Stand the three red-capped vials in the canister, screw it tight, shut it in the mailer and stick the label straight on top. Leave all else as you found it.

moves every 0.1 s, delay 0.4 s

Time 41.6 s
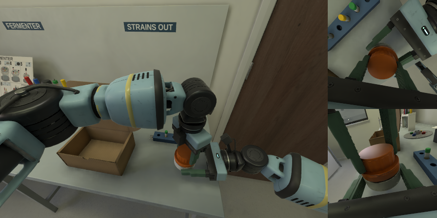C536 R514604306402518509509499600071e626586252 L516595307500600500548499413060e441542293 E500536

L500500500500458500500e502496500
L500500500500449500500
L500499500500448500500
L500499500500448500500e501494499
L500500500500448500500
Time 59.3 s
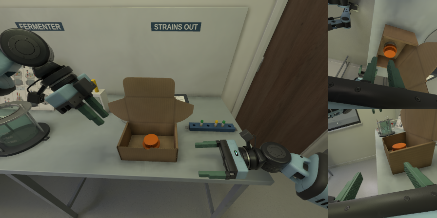C536 R527599305402518509509500600094e634581245 L453567318547588499500501600024e377537265 E500536

B497511497
B498507498
hold
hold
hold
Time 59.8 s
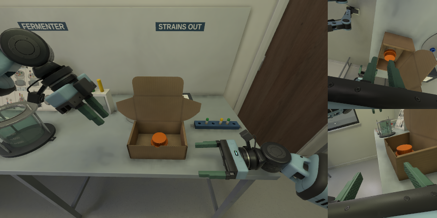C536 R527599305402518509509500600094e633581245 L453567317547588499500501600024e376537265 E500536

R501497505509498497496 L500500512
R502494510519495494490 L499500525500501500500
R504492515527493491500 L499501540499502500500
R506491517532491489494 L500502549499502500500e530498526
R507490518533490489500 L500501551e534496526
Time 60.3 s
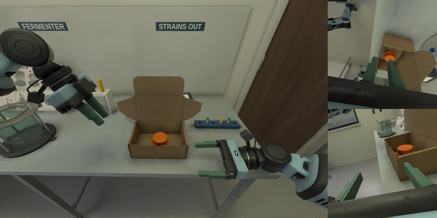C536 R526599305402518509509500600094e632581244 L453567317547588499500501600024e375537265 E500536

R506490517532489489493 L499500550500502501500
R506490517532488489500 L499500543
R506489518533487489494e493494514 L500501534
R506489518533485489500e492493515 L500501520
R507489518533484489494e491493516 L499500508500500500500
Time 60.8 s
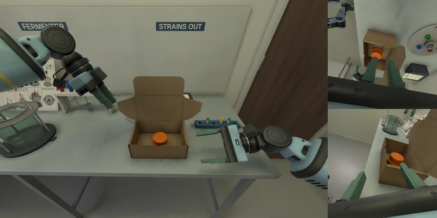C536 R529595313405531507489447584072e630579250 L452567341547588496503502600024e388536276 E500536

R507489517533483490500e491493516 L499500501
R506489518532482490494e489494517
R506489518531481489500
R506489518531480489493
R507490518530479490500
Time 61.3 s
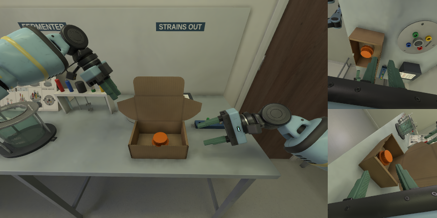C536 R533589323411545506459415533059e626577258 L452568353547588495505503600024e403536285 E500536

R507490518529478490494
R506489518529477490500
R505489518529476490494
R505489518528475490500
R505489518527474490494e483482518
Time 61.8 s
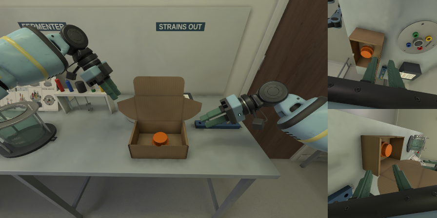C536 R536584333419558504444425465041e619573267 L452568353547588495505503600024e403536285 E500536

R505489518526473491500e482481518
R504489518525473491496e480483517
R501491516521476492500e481484514
R499493514517480493500
R499497508511487496500
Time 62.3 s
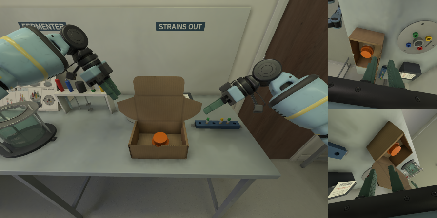C536 R539578342428569502460461417028e610567276 L452568353547588495505503600024e402536285 E500536

R500499503
hold
hold
R497507500501499500497 L503503497503497500497
R494513499503498500494 L506507494505495500494
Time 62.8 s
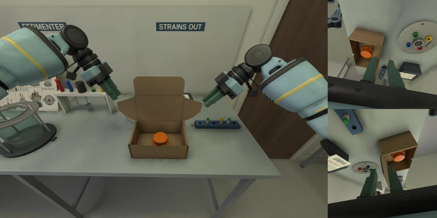C536 R540574350437578501496498400024e601559283 L452568353547588495505503600024e403536285 E500536

R491516499 L508512495504496500495
R490514500501500500495 L509514498501498500495
R489514501 L509515500500500500500
R490513501 L507514501
R494508500 L504509500
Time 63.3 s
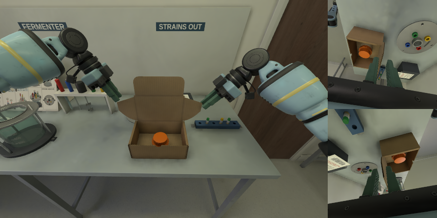C536 R538577350437578502498500400018e601561283 L454570351546589501500498600017e398537283 E500536

hold
hold
R500500500500500500496 L500500500500500500496
hold
R500500500500500500497 L500500500500500500497
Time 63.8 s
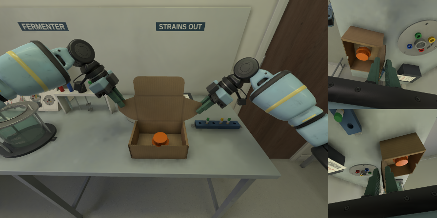C536 R534583350437578502497501400013e600565283 L457576351546589502500498600013e398541283 E500536

L500500500500500500497
R500500500500500500497
L500500501500500500497
hold
R500500500500500500504
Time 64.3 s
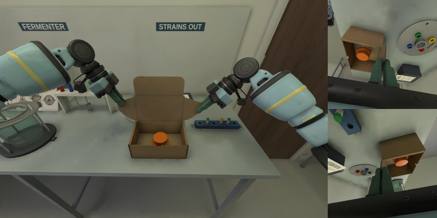C536 R534583350437578502497501400003e600565283 L457576351546589502500498600003e397541283 E500536

L500500500500500500504
hold
hold
hold
hold
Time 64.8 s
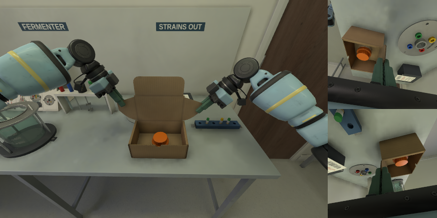C536 R534583350437578502497501400002e600565283 L457576351546589501500499600002e398541283 E500536

hold
R500500495499511499500 L501500495501489499500e485496492
R499500490500523499500 L501500491501477499500e474494483
R497501484500531500500 L503500487501469499500e471493480
R494501483500534500500 L505500486501466499500e477489482
R491501484499535500500 L506500487500465499500e484482484
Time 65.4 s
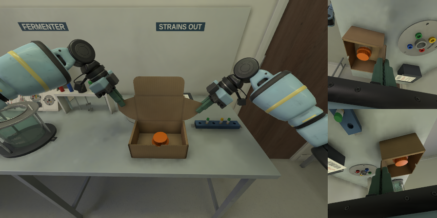C536 R534583350437578503496501400002e600565283 L457576351546589502498499600002e398541283 E500536

R489501484499534501500e500512496 L507500488500465499500
R487501486500534501500e485526503 L509500489501465498500
R485502488501534501500e475527509 L511501489502465498500
R484502489501534501500 L512501490502466498500
R483502490502535501500e468503519 L513501492502466498500
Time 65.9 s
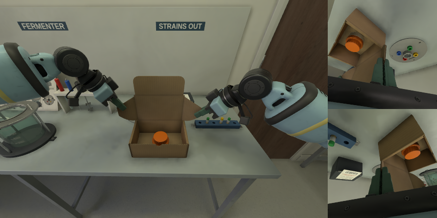C536 R531583341450577539441501420003e613567274 L459576344538588529443498582002e386534274 E500536

R482503492503535502500e461500521 L515502493503465497500
R483503494504532502500e458502519 L514501495504467497500
R484503495505528502500 L512501496504471497500
R489507495509518501500e473513505 L507505494509482497500
R495511493516507500500 L503510490516493498500
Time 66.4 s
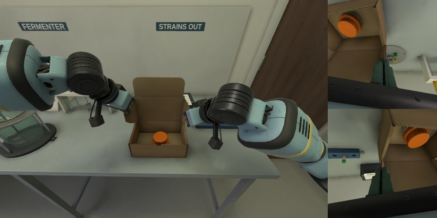C536 R523584335482574565404502472003e601576279 L465577339514585550405498531002e390525274 E500536

R500514492520501499500 L501512487520499499500
R501515493521499499500 L500513487520501500500
R501514495518499499500 L500512491518501500500
R500512496515500499500 L501510493515501500500
R500508498510500499500 L501505496509500500500
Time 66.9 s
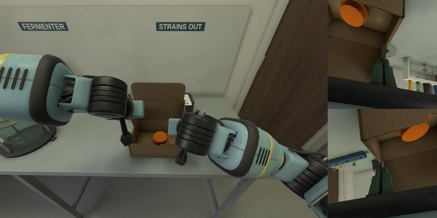C536 R518587332504559581400499506003e586581284 L469580335498573568400501496002e399522279 E500536

hold
hold
hold
L500500500499500500512
hold
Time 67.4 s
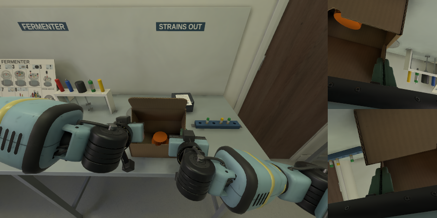C536 R518593330503536593400498504003e591588279 L469585331499553585400502497002e399528281 E500536

hold
hold
L500498496
L500491486e501492497
L501483477499502502503e498482493
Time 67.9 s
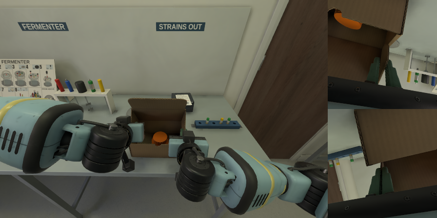C536 R518593330503536593400498504002e591588279 L469585331498553585400502497014e399528281 E500536

L502473474497505507500
L502464478493510514511
L503457487488516522500
L505455496485520526508
L508455502485522525500e504467480
L510457506486523523508e508482492
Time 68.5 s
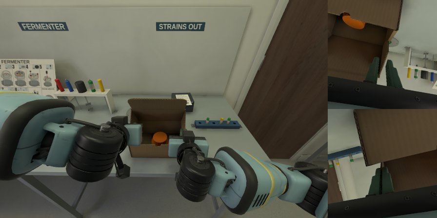C536 R518593330503536593400498504002e591588279 L470578323499555584400497501017e398522278 E500536

L514460511486525522500e512502509
L517465517486526522508e520514521
L521475525486528521500e531511523
L525483532485530520508
L527495535485531518500
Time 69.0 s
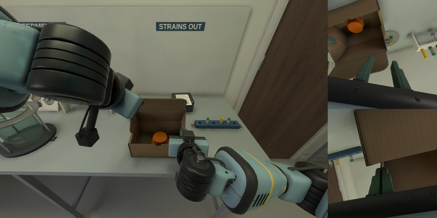C536 R518592330503536593400498504002e591588279 L473556320500572570413465535040e399505269 E500536

L527506536486531516504
L522514531489527512500
L517517523491522509500
L509513513495514505500
hold
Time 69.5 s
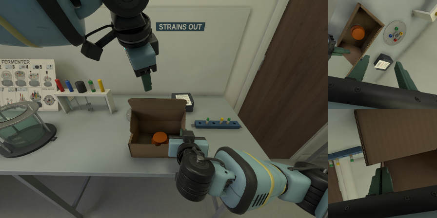C536 R518593330503536593400498504002e591588279 L483542332500588547460457581057e417510280 E500536

L500501502500501500500
hold
hold
L498504490
L496509480e482497497
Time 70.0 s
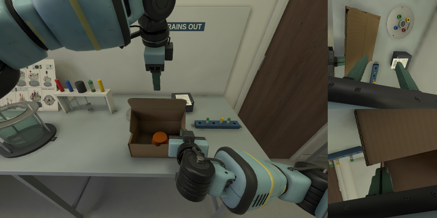C536 R518593330503536593400498504002e591588279 L493548344501595531502469595061e432515285 E500536

L497512479
L499513482499500500500
L500514486498500500500
L500514490497500500500
L500516492
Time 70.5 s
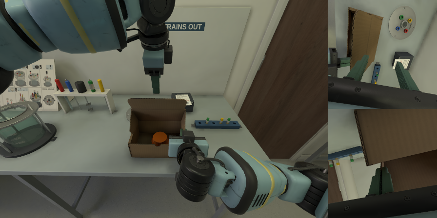C536 R518593330503536593400498504002e591588279 L492550340501595531502469595061e428515285 E500536

L500517494498500500500
L500519496498500500500
L500520498497500501500
L500520500497500501500
L500519501498500500500
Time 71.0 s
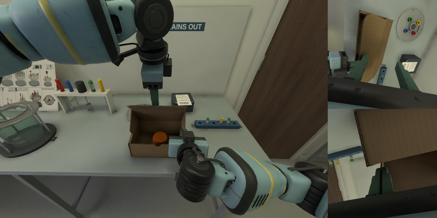C536 R518593330503535594400498504003e591588279 L492556333501596528502472596061e424517285 E500536

L500519501498500500500
L500519500498500500500e499506502
L500518501498500500500
L500517503498500500500
L500516506497500501500
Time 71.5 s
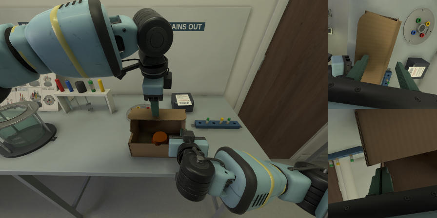C536 R518593330503536593400498504003e591588279 L492565331500597523502477597062e423521287 E500536

L500514508
L500509506499500500500
hold
hold
hold
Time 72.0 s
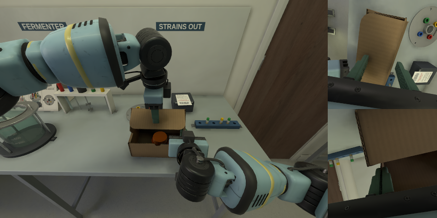C536 R518593330503535593400498504002e591588279 L492572332501598519502481598061e423525288 E500536

R499500500500500500512
hold
R500500500
hold
R500499496
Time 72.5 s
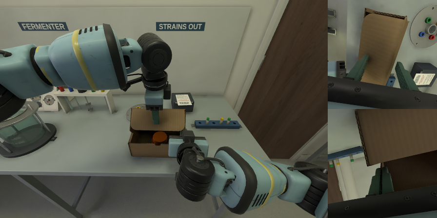C536 R518593330503536593400498504004e591588279 L492575333500599517502483598061e424527289 E500536

R500496489e499498501
R499493481e497497502
R499490475e495499503
R498491475e493501503
R499492478 L500501502
R500495486
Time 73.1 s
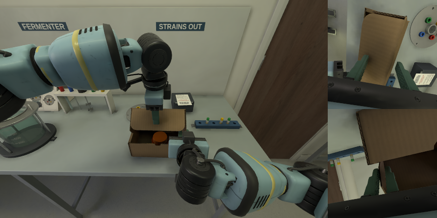C536 R518592328503536593400498504014e591588279 L492575333500599517502483598062e424527289 E500536

R500498494
R505500501496498503500
R514501506489493509500
R522503511483489514500e550495477
R526503515479487518500e559489470
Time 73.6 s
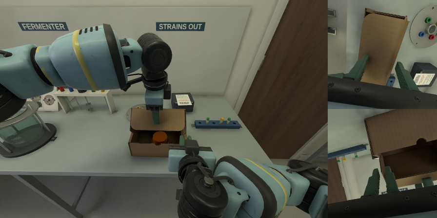C536 R518587316503536593400498504014e588588280 L492575333500599517502483598062e424527289 E500536

R524504520476486520495e552491468
R519506528473486520500e529506474
R512506535473486519494e502515488
R503502538476487517500e487508506
R496498541481490513500
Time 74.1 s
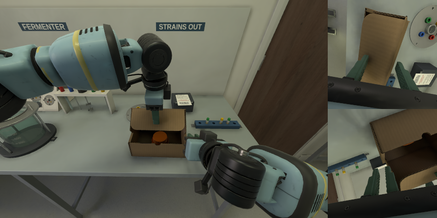C536 R525588320483554582402480493014e606586272 L492575334500598517502483598062e424527289 E500536

R491494548489494507500
R489494551494497503500
R486502544491497504500
R483510535487495505504
R479518526484494506495
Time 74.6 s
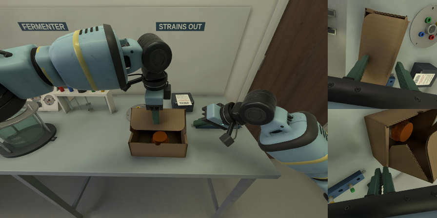C536 R530589338447572545416447488006e608588269 L492575334500599517502483598061e424527289 E500536

R472527514482493506500
R468534504481492506500
R471530496484493505500
R478522493488496504500
R489513495493498502500
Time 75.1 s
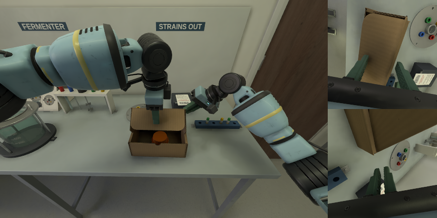C536 R522591360437573525423436493004e588580284 L492575334500599517502483598062e424527289 E500536

hold
hold
hold
R501501497
R501501492 L500502500498500500500
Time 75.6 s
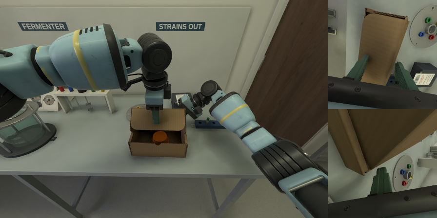C536 R509604360429570499430429503000e572578288 L492575334500598517502483598061e424527289 E500536

R502500490 L500504499489500501500
R501499491 L500506498483500501500
R501501494 L500508496491500500500
L500509494505500500500
L499510493513500500500
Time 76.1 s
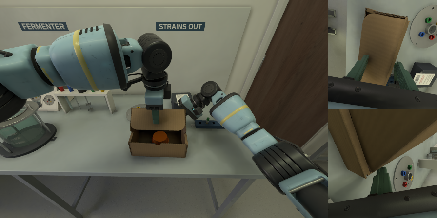C536 R510604358429571499429429503000e573580288 L492575334500599516502484599061e424527289 E500536

L499510494515500500495e483494496
L500510496516500499500e484492495
L500510497518501499493e486495496
L500510499520501500500e489498497
L500508501521500499500e492497497
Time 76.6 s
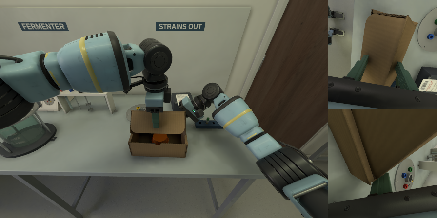C536 R510604355429571499429429503000e576582286 L492578331500600508502492600062e424529290 E500536

L500507501516500499500
L500506499510500500500
L500504499505500500500
hold
L500501501
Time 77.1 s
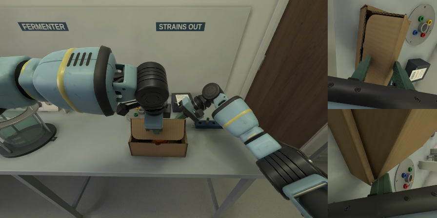C536 R510604355429571499429429503000e576582286 L492583330501590544502456590051e417526287 E500536

hold
L500502501
L500504499503500500500
L500507498506500500500
L500509497509500500500
L500510497508500500506
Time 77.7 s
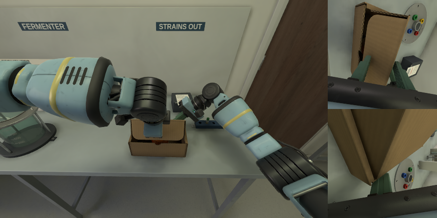C536 R510604355429571499429429503000e576582286 L492585329501585553502447585051e417526287 E500536

L500509495499500500500
L500505494488500501510
L499504493482500501500
L500503492481500501500e500499500
L500506492482500500500
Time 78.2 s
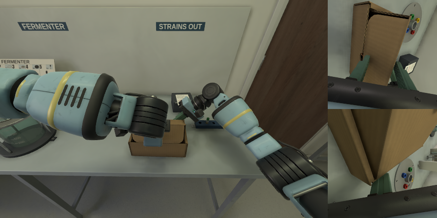C536 R510604355429571499429429503000e576582286 L492588328501579562502438578058e417528288 E500536

L500507493484500500500
L500509494486500501500
L500510495488500501500
L500511496490500500500
L500513497492500500500
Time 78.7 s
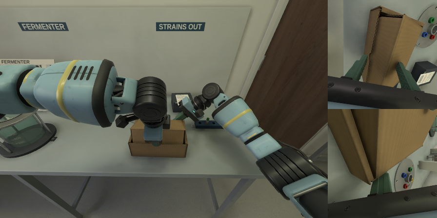C536 R510604355429571499429429503000e576582286 L492590324501592539502461592066e417529288 E500536

L500514498495500500500
L500513499
L500510500
L500507500
L500504500
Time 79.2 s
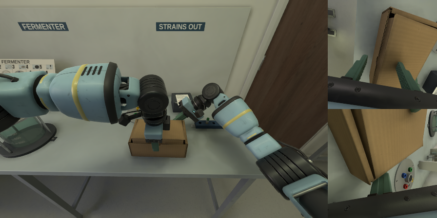C536 R510605355429571499429429503000e576582286 L492595322501598518502482598065e418533290 E500536

hold
hold
L500503501
L500504501
hold
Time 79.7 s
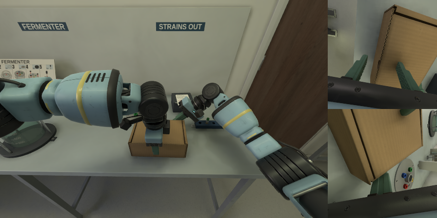C536 R510605355429571499429429503000e576582286 L492599321501598518502482598065e419536290 E500536

L500503500
R500500501
hold
R500498501 L500501500
R503490505 L500492500
R506482509 L499482501499499500500e502488498
R507478511501504499500 L498474502500494499500
R508480513500510497510 L497474502501488498493
